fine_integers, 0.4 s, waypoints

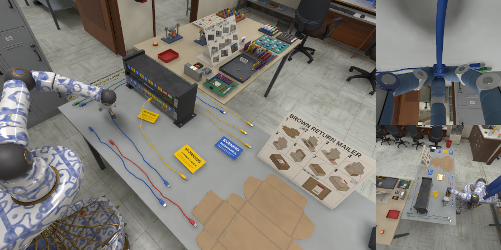R 511 304 79, 13 64 -76, -78 54 32, 6, tips 0 -13 145, 13 8 145, -4 2 145. Base. Camera 188 -579 944, 51 39 -77, 69 -72 8
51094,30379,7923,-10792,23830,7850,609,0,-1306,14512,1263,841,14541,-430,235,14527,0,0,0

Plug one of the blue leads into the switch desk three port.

53562,40487,9367,-5304,24574,6416,0,100,-2,13810,-326,-472,13542,876,-565,13625,5,2,4
